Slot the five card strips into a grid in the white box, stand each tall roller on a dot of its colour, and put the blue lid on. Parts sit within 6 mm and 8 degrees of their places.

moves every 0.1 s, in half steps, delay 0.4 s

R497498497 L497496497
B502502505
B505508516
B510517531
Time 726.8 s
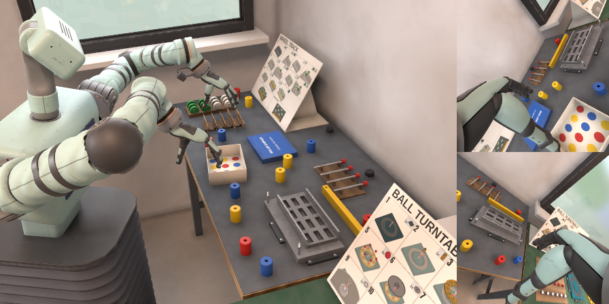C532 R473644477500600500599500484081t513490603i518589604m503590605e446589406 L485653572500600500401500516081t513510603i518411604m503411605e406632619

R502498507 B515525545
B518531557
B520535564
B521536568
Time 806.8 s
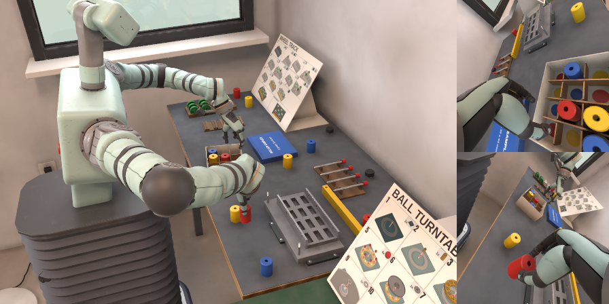C532 R500688488500600499510501600017t513519604i513558605m506538553e465613407 L497697583491599506417489555029t513489604i512432605m505463561e427654646

R479500605500516503500 L591498483498484490500
R474502604500516503500 L586498482496486492500
R470502603502518501500 L577496484498488493500
R463502602500518503500 L554496489
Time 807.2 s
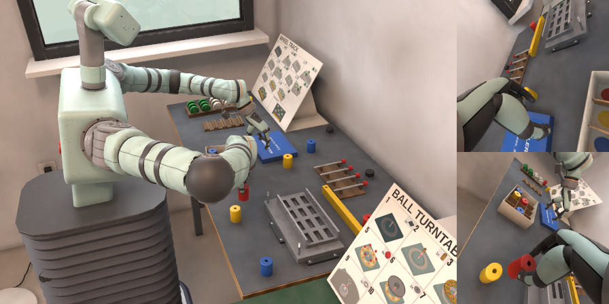C532 R499688512497600498522502597017t513519604i513558605m506538553e482617420 L518696579495600502411494545029t513490604i512432605m505463562e440656636

R457502600500518503500 L533496492
R453504599500518503500 L514498496
R451504595500516503500
R449504588499512502500e508514611
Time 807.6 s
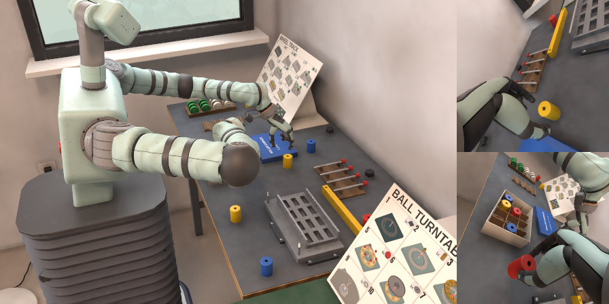C532 R494689535495600499535503594017t513519604i513558605m506538553e496624440 L536696575498600500407498536029t513490604i512432605m505463562e451656623

R452504578499510502500e499510599 L497496500
R464504558e496510570
R476500535
R488498514
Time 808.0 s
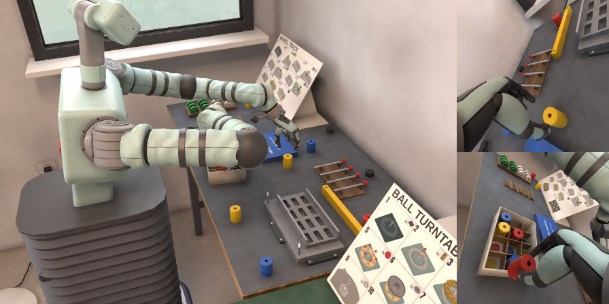C532 R484690557492600499546505589017t513519604i513558605m506538553e502629465 L540697574499600500407499536029t513490604i512432605m505463562e454655619

hold
hold
hold
hold
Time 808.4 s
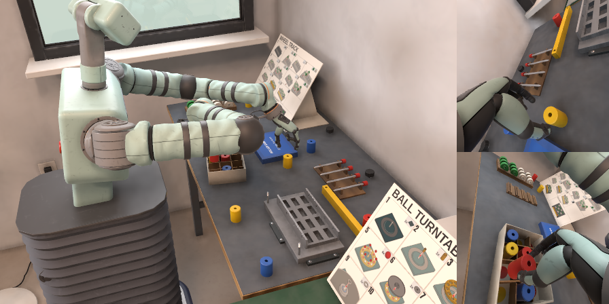C532 R477691568492600498549506587017t513519604i513558605m506538553e501630482 L540697574500600500407500536029t513490604i512432605m505463562e454656619

hold
hold
R498498496
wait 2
R496500505500502500500 L498512499498500499500
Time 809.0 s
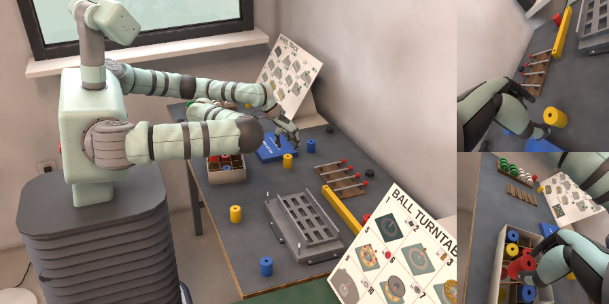C532 R477691568491600499549505587017t513519604i513558605m506538553e501631482 L540697574500600500407500536029t513490604i512432605m505463562e454656619

R494506508500504500500 L498528496
R495520506 L498534496
R497534500 L498532499t500497500i500503500
R497540497 L498522499t500495500i500505500
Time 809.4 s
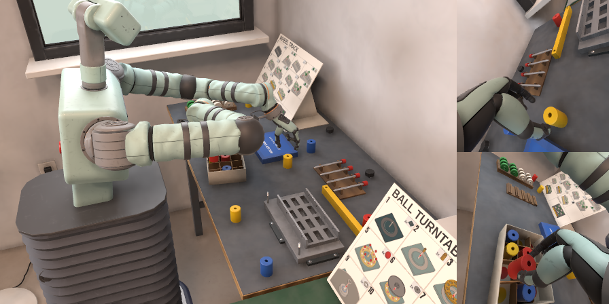C532 R477691568491600499549505587017t513519604i513558605m506538553e501631482 L540697574500600500407500536029t513490604i512432605m505463562e454656619

R498538499500500503500 L497512497t500495500i500505500
R498532499500500506500 L496506499t500496500i500505500
R498524499t500508499i501491498 Lt500496500i500505500
R498514499500502503500t500503500i500497500 L498496499t500496500i500505500
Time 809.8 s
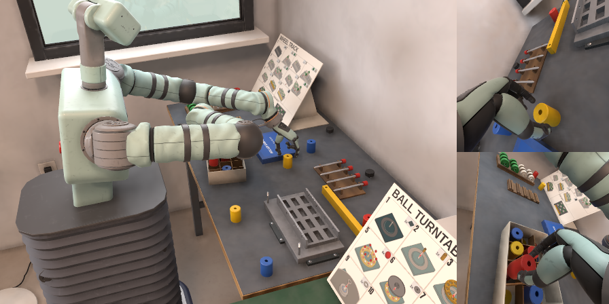C532 R476697569491600499550506586017t513519604i513558605m506538553e500635484 L540705574500600500407500536028t513488604i512434605m505463562e453659618

Rt500499500i500501500 Lt500496500i500505500
R498498499500500500500i500501500 Lt500501500i500501500
Rt500498500i500502500 Lt500497499i501504499
Rt500498500i500503500 Lt500492499i501508498m500500498
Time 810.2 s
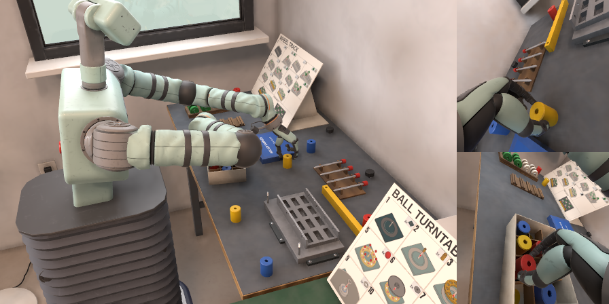C532 R476705569488599499550507586017t513519605i512558605m506538553e500641483 L540706574500600500407500536019t513483604i512440605m505463562e453660617

R498498499t500496500i500505500m500500501 Lt501489498i502510497m500500497
Rm500499505
Rt500498500i500502500m500500505 Lt501489498i501510498m500500497
Rm500500505
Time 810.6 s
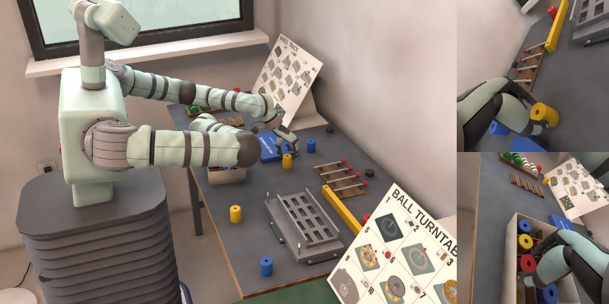C532 R476705569488599499550507586020t512517605i512561606m506538553e499642483 L540706574500600500407500536018t513483604i513442605m505463562e453660617

Rm500500505 Lm500500497
hold
hold
R500478497 L497480497m500500498
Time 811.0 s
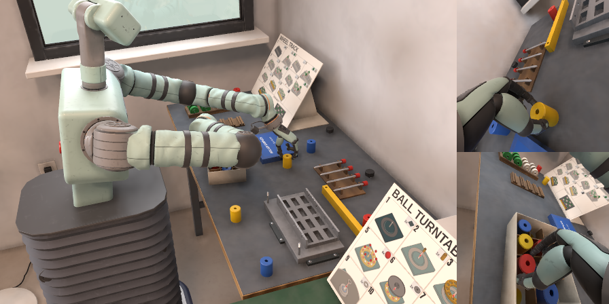C532 R476705569488599499551507586025t512514605i512565606m506537557e499642483 L540706574500600500407500536017t513482604i513442605m506463558e453660617

R502460488501498498500 L497460497
R508458457501492498500m500500501 L493438499
R516464422501486496500t500498500i500502500 L483422501m500499498
R523478402502480494500t500497500i500503500 L454434511503502500500
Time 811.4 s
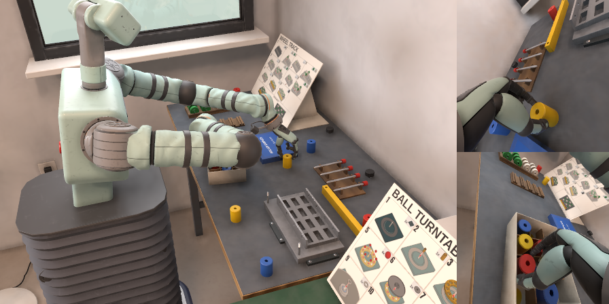C532 R476705569488599499550507586025t512513605i512565606m506537562e499642483 L540706574500600500407500536016t513482604i513442605m506463556e453660617

R524492392501474496500 L425456517504504501500
R524498392500472494500e485470379 L410478523503506503500
R525498393501472493500e474462383 L404494526503508503500
R524498392502474494500e461460385 L401502526503510503500
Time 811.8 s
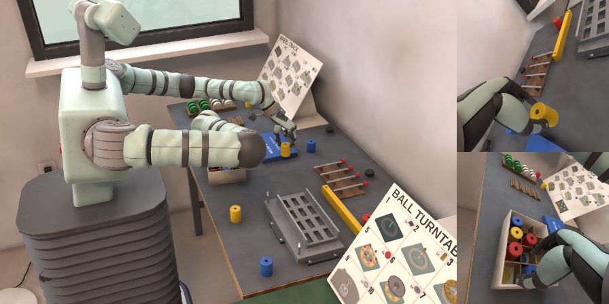C532 R480697557491600499544505590026t512513605i512566606m506537562e502635473 L537692575501600500407501536017t513482604i513442605m506462554e453655621

R525498390502474494500 L401504526506510502500
R525498393500474494500 L403506525506508502500
R523498402500478494500 L404506523505508504500
R518498423500486497500 L407504523505508504500
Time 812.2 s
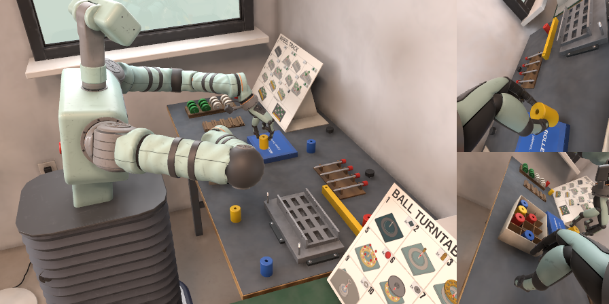C532 R486696534496600499525502597029t512511605i512568606m506537563e498629446 L517689580501600503409499541017t513482604i513442605m506462553e443655635

R512500449500494500500 L415504522503508503500
R507498477500498500500 L435504518
R501498493 L458502512
L479500506
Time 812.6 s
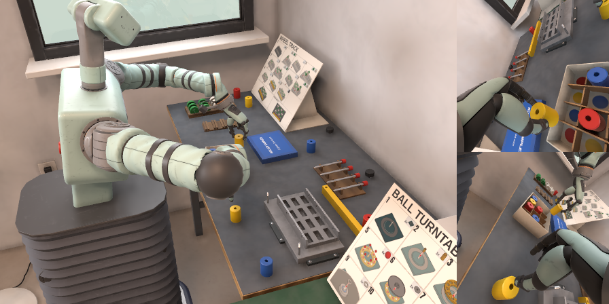C532 R491696511500600500508500600029t512511605i512568606m506537563e487619425 L496690585500600507412497547017t513482604i513442605m506462553e428653646

L492498501
L496498499502500501500
hold
L498496499
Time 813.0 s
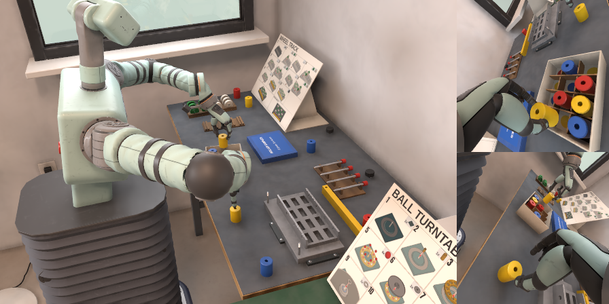C532 R493696507500600501506499600029t512511605i512568606m506537563e483616421 L484691589500600508413496549017t513482604i513442605m506462553e416650652

R497500500
R498512499 L500504500500502500500
R497526497 L503512500500504500500
R496534499498500499500 L503522500
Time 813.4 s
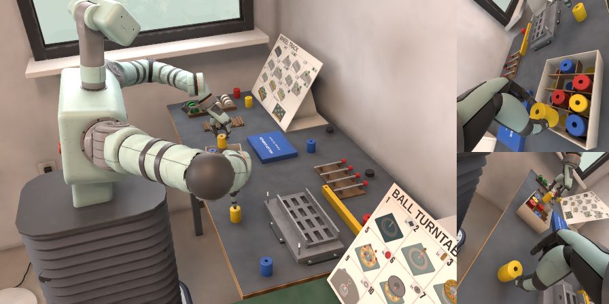C532 R493696507500600501506499600029t512511605i512568606m506537563e483616421 L484691589499600509413495549017t513482604i513442605m506462553e416650653

R497534500t500504500i500497500 L500530500
R498524499t500506500i500494500 L497536500501500498500
R498514499 L497538500503500500500
R497504500t500505500i500493500 L498532499506500500500
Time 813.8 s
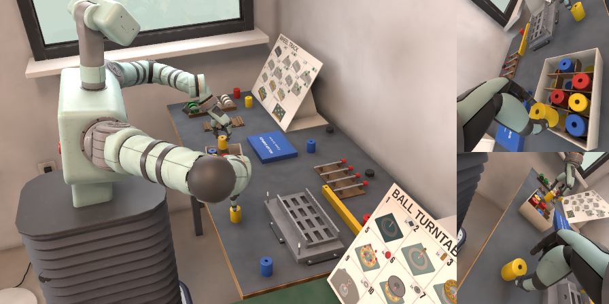C532 R493701506500600500506500600029t512511605i512568606m506537563e483618421 L485693589499600509414495550017t513482604i513442605m506462553e416651652

Rt500504500i500493500 L497524497506500500500t502492498i501508498
Rt500505500i500493500 L497514497t500497500i500503500
Rt501502499i501496499 L498504499t500501500i500499500
Rt501506499i501493498m500500499 Lt499501500i500499500
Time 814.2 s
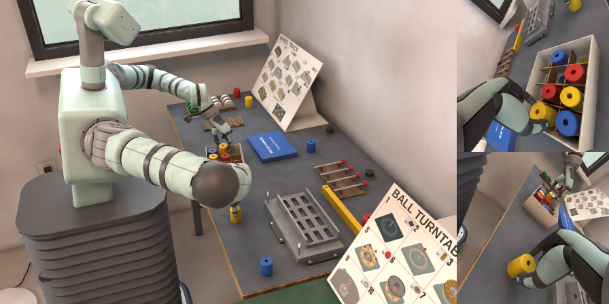C532 R493706506500600500506500600021t512516605i512562606m506537563e485623422 L485702589499599510414494550017t513482604i513442605m506462553e415656651

Rt501510498i502490497m500500497 Lt500502500i500498500
Rt501512497i502489497 Lt500502500i500498500
Rt500513497m500500497 Lt500504500i500496500
Rm500500497 Lt500503500i500497500
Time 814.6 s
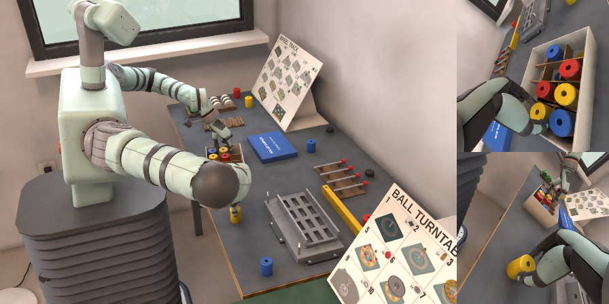C532 R493706506500600500506500600018t513517605i512558606m506537563e485623422 L485705589499599512414493550019t513483605i513441605m506462553e415659650

Ri501489497 Lt500501500i500497500m500501504
R497486500t501511498m500500497 L499484502m500500505
R497468500 L497466503m500500505
R498444506 L493454523498498499500m500500505
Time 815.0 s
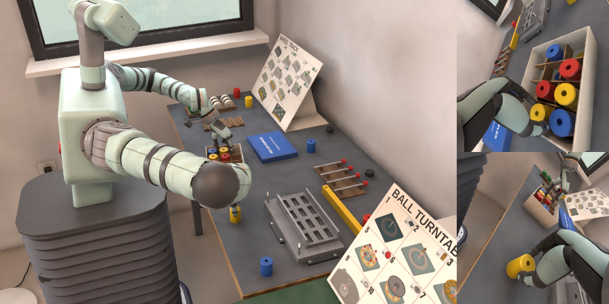C532 R493706506500600500506500600017t513518604i513558605m506537559e485623422 L485705589499599512414493550024t513486604i512438605m506462553e415659650

R497422513m500500498 L490448555496494499500
R495428540499508502500e513460524 L485450579494490500500m500501503
R496450573496518502500e540486555 L482460592493488499500
R496474591495526503500m500501498e556510576 L484466599490486499500
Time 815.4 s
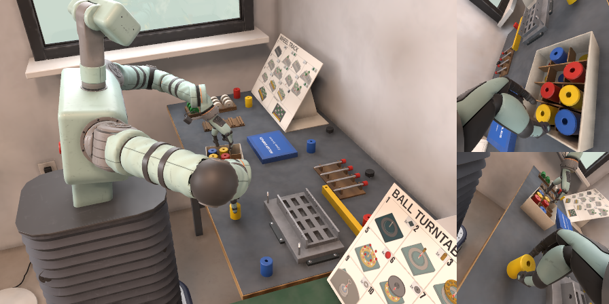C532 R493701507500600500506500600017t512518604i513558605m506537556e484621422 L484700590500599512414494550025t513486604i512436605m506462558e415656650

R494488597496534502500e558514592 L484466602490486499500m500500501
R485498595496536502500 L485468595493486499500
R478496591496536502500 L486466591494486498500
R467498588494534500500 L486474572496492499500
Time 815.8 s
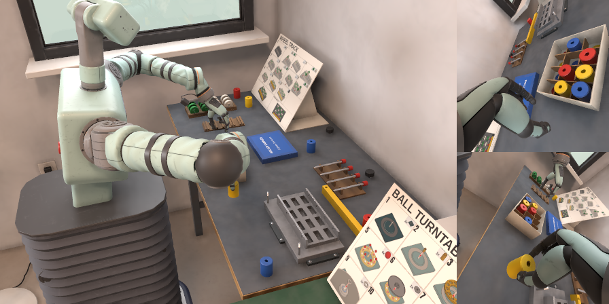C532 R492688518499600497515503599017t513518604i513558605m506537554e487614427 L482690608500600507410497543024t513486604i512436605m506463562e403643657

R459496586494534500500 L488480548497496500500
R454498582496534502500 L494488526
R454500576496532502500
R463508555497522500500
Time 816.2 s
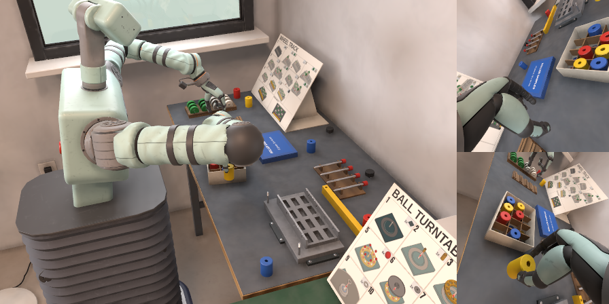C532 R489688539496600493541508591017t513518604i513558605m506538553e499617449 L479684629500600500406500534024t513486604i512436605m506463562e389628659

R477516530500510500500
R490512512
R496504502
hold
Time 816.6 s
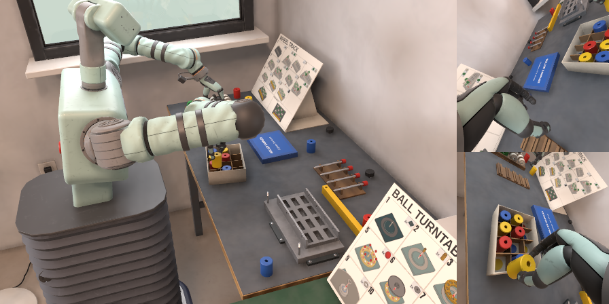C532 R479689557493599490561512578017t513518604i513558605m506538553e501617477 L478683634500600499406500533024t513486604i512436605m506463562e386623659

Rt502512498
hold
hold
R501502496500502500500
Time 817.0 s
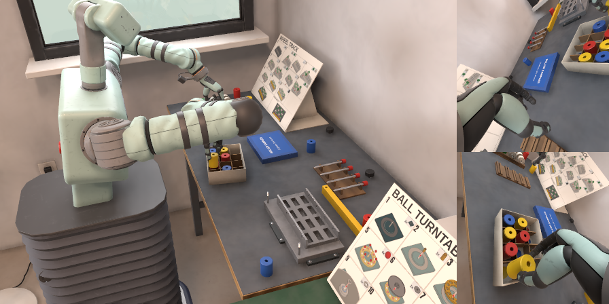C532 R477691560492599490563512577017t513518604i513558605m506538553e501620484 L478682633500600500406500533024t513486604i512436605m506463562e386623659

R502508494500504500500
R501520496
R500532497
R498536499
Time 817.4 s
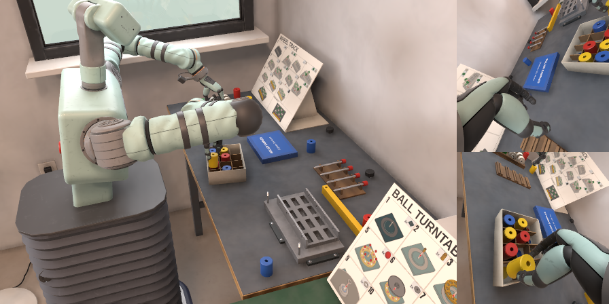C532 R477692560492599491563512576017t514518605i513558605m506538553e501620484 L478683634500600499406500533024t513486604i512436605m506463562e386623659

R498536499499500502500
R498530499
R500522497499500502500t500509498i501492498
R500512497499500502500t500503500i500497500
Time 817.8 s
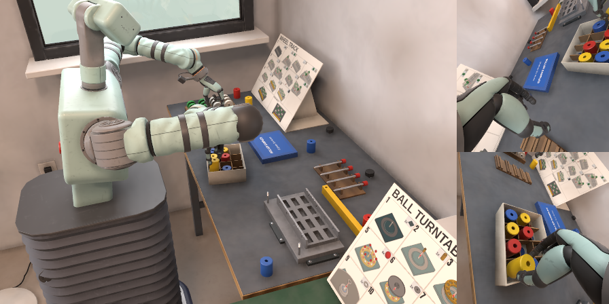C532 R478697559492599490564512575017t514518605i513558605m506538553e501624485 L478683634500600500406500533024t513486604i512436605m506463562e386623659

R497504497t500499500i500501500
Rt500499500i500501500
Rt500498500i500501500
Rt500497500i500502500
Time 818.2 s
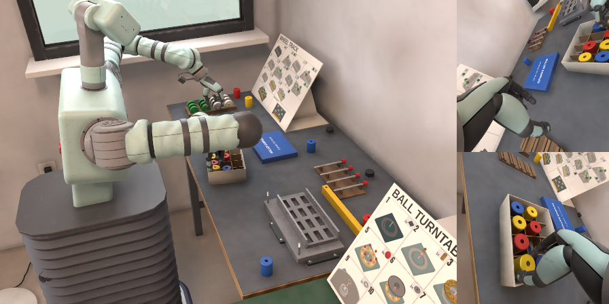C532 R478704559491599489564514575018t514518605i513558605m506538553e501629486 L478683634500600500406500533024t513486604i512436605m506463562e386623659

Rt500496500i500503500
hold
Rt500496500
Rt500496500
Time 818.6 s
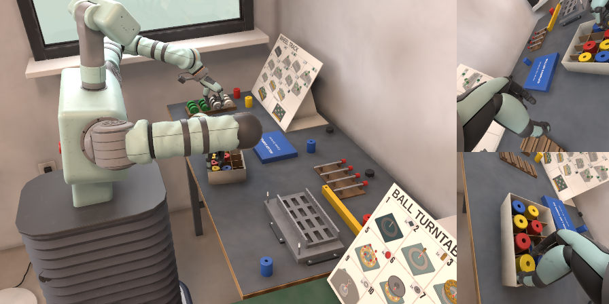C532 R477705560491599489564515575020t514516605i513560606m506538553e501630486 L478683634500600500406500533024t513486604i512436605m506463562e386623659

R498492496t500496500 L497492497
R500478497 L497480497
R498460499t499496500 L498460499
R497436497t499500500m500499502 L498436499
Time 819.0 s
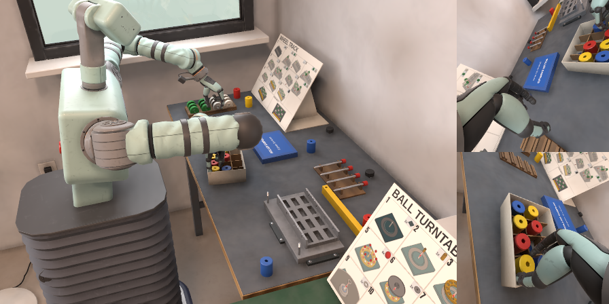C532 R478705560491599489564514575023t514515605i513563606m506538553e501630486 L478683634500600499406500533024t513486604i512436605m506463562e386623659

R500418497t499502500i500501500m500499505e497432495 L498420496
R498408499t499503500m500498506 L498418496
R498404499m500499506 L498422499
R497404497t500502500m500500505 L498442499
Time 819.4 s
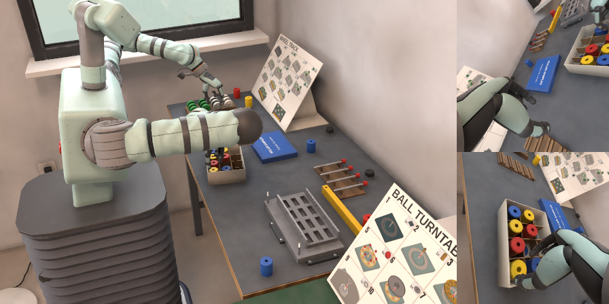C532 R478699560491599489564514575027t514511605i513563606m506538553e501627485 L478677634500600499406500533024t513486604i512436605m506463562e386621658

R498404499 L498462499
R498408499 L498482499
R500420497
R500442497
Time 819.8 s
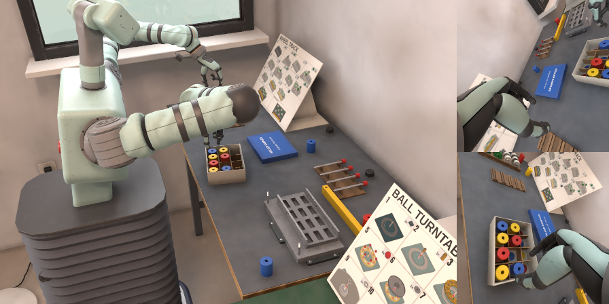C532 R477678559491599489564514575024t513514605i513564606m506536560e500611483 L478660634500600500406500533024t513486604i512436605m506463562e385613657

R500462497
R498482499
hold
hold
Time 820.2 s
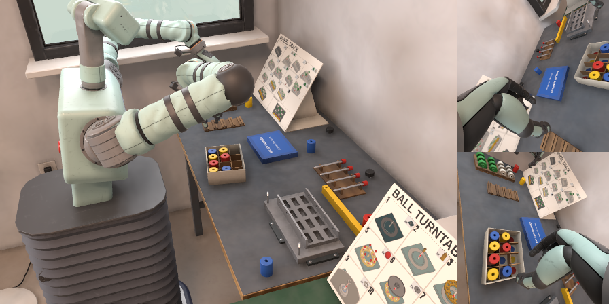C532 R477662559491599489564514575023t513515605i513564606m506537562e496597480 L478657634500600499406500533024t513486604i512436605m506463562e384611657

hold
R498496496
R498498496
R500508497e503510503 L500506497e506516502
R500522497e506520505 L500520497e506524502
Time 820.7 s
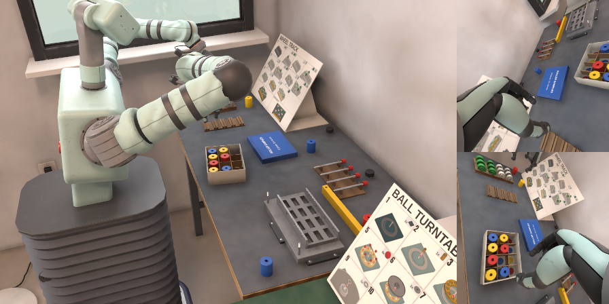C532 R478657560491599489564515575023t513515605i513564606m506537562e495594479 L478657634500600499406500533024t513486604i512436605m506463562e384611657

R501532498499500502500e508528506 L501534498e506524500
R503540500e512534508 L500542500e505520497
R501546498e513538509 L500546497499500502500e507518495
R500542497e512538508 L498540496e508510491
R497538497e513538506 L497536497e508504488
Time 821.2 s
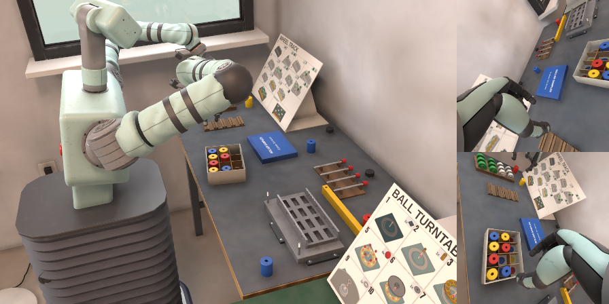C532 R477660559491599489564515575023t513515605i513564606m506537562e496596479 L478660634500600499406500533024t513486604i512436605m506463562e385614657

R497534497502500501500e513536506 L497536497e509502487
R497534497e513536506 L497532497502500501500e510504485
R500536497e513538509 L497534497e510510485
R500534497e513538509 L498534499e509516487
